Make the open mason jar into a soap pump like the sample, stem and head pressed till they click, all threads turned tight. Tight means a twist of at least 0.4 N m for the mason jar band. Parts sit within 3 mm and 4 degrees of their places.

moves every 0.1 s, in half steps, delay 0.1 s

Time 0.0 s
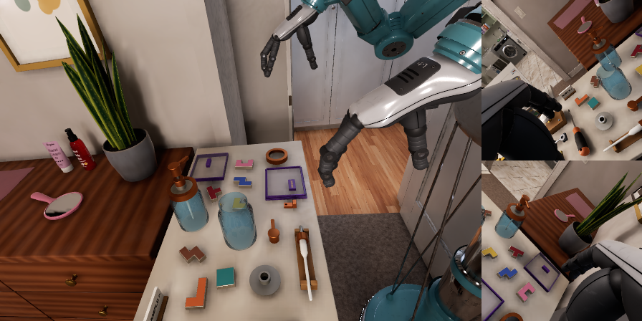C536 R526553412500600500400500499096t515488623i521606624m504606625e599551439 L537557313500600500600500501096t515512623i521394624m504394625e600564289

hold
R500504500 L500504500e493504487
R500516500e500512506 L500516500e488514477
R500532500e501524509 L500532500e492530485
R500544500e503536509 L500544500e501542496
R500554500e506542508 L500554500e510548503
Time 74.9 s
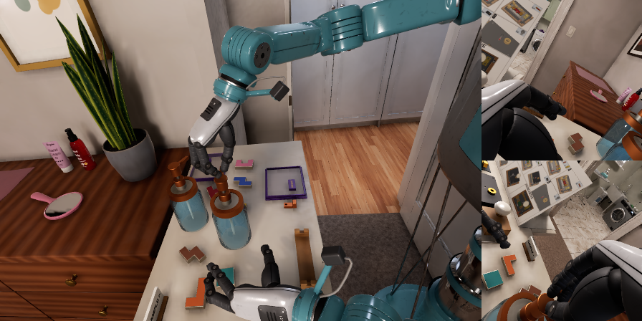C536 R480576346500600500414500449000t516541622i523554624m506554624e553536408 L486604313466531589593500536090t515506624i524404627m507399625e587579245

R500506500t499495502i501504501m500503501
R500512500
R500516500i501503501
R500516500
R500514500
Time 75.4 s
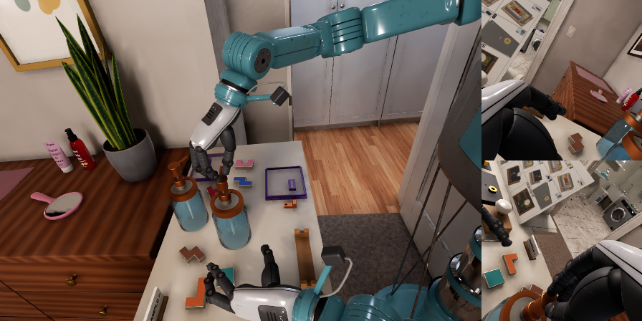C536 R480578346500600500414500449006t515536624i524557625m506557625e553537408 L486604313466531589593500536090t515506624i524404627m507399625e587579245

R500516500
R499522502i500501501m501501501
R501526503
R501528503m501503502
R501530503i500503501
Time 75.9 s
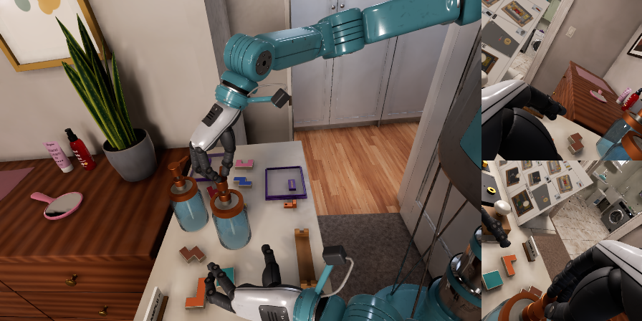C536 R480579346498600499414498449005t515536624i523555625m507555624e554538408 L486604312466531589593500536090t515506624i524404627m507399625e587579245

R503522503t501501500
R503514503m500504503
R501504503i501504502
R501498503t501497500i501506501m500507502
R501496503t500491500i500512501m500513501
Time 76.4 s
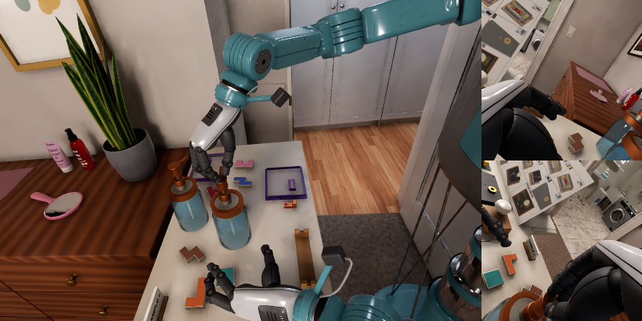C536 R480578346499600500414499449006t515537624i524558626m506557626e553537408 L486604313466531589593500536090t515506624i524404627m507399625e587579245

Rt500487500i500517499m500520500
Rt500489500i500510499m500513499
Ri500504499m500504499
Ri500499500m500497499
R500502500
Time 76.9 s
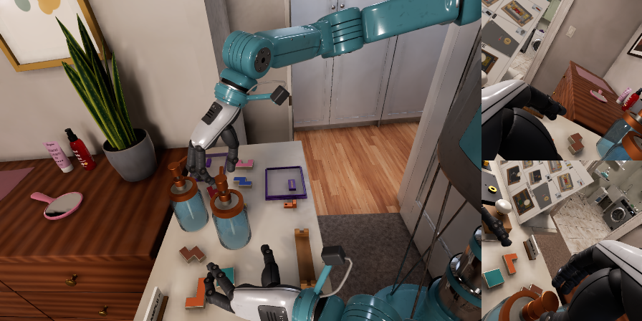C536 R480578346500600500414500449034t515524624i524572625m507573625e553537408 L486604313466531589593500536090t515506624i524404627m507399625e587579245

R498512499m500498500
R499522497t500504500i500497500m500498500e501504498
R499524497t500505500i500492500m500493500
R498520499i500495500m500490500
R498514499t500504500i500495500m500495500
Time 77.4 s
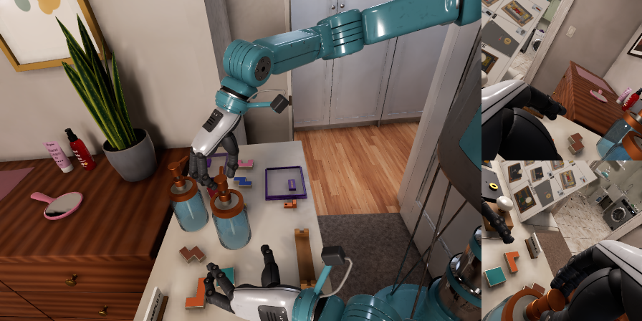C536 R480582346500600500414500449026t515527624i524567626m506568625e554538408 L486604312466531589593500536090t515506624i524404627m507399625e587579245

Rt500504500i500495500m500495500
Rt500504500m500501500
Rt500500499i500499500m500499500
Rt500507497i499497498m500496498
Rt501514495i499493497m499492496
Rt501516495i499492497
R502498501497500501500m500493497
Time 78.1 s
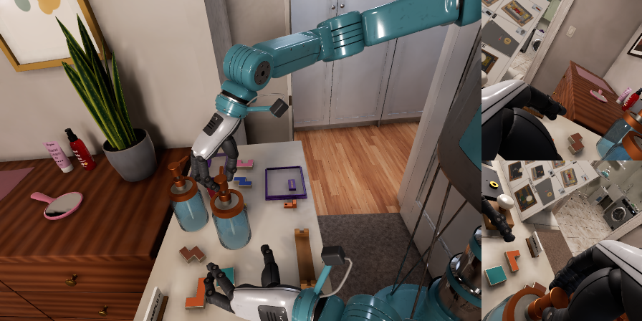C536 R479583346500600500414500449017t515531623i524563625m506562625e554539407 L486604313466531589593500536090t515506624i524404627m507399625e587579245

R501496503495500503500
R499496502493500502500i498492498m500493498
R499498502493500502500t502515496
Rm499492497
Rt502516495i498491497
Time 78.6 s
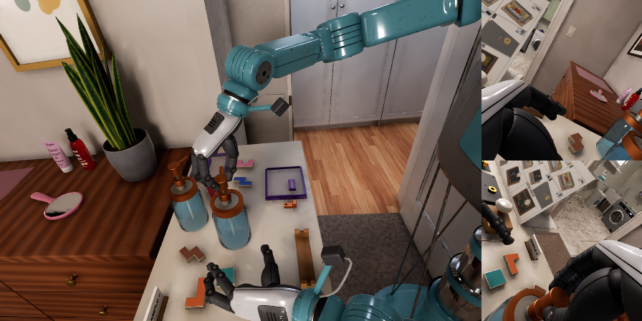C536 R479583346499600496414497449016t515531623i524563625m506562625e554540409 L486604313466531589593500536090t515506624i524404627m507399625e587579245

R500498500
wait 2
R500500500
R500502500t501512497i499493498m500494498
Rt500504499i500498499m500498499
Rt500499500i500501500m500501500
Rt500499500i500501500
Rt500498500i500502500m500502500
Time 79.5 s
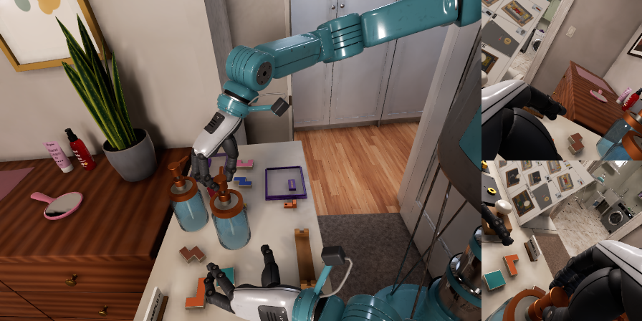C536 R479583346498600496414496449019t515530624i524564625m506564625e554540410 L486604312466531589593500536090t515506624i524404627m507399625e587579245

Rt500498500i500502500m500502500
Rt500494500i500506500m500507500
Rt500492500i500507500m500509500
Rm500507500
Rm501503500
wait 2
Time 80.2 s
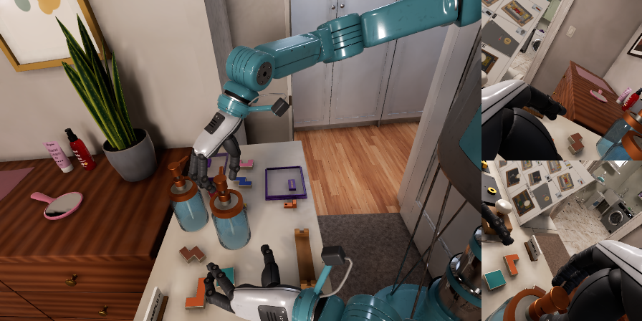C536 R479583346498600496414496449036t515522624i524573625m507573625e554540410 L486604313466531589593500536090t515506624i524404627m507399625e587579245

R500496500t500497501i500503500m500502500
R502474501t500491501i500508500m500508500
R506450502t500486500i500513500m500513500
R521438506t500483500i500517500m500517500
R540440512t500481500i500518500m500518500
R555452519t500481499i500515500m500518500
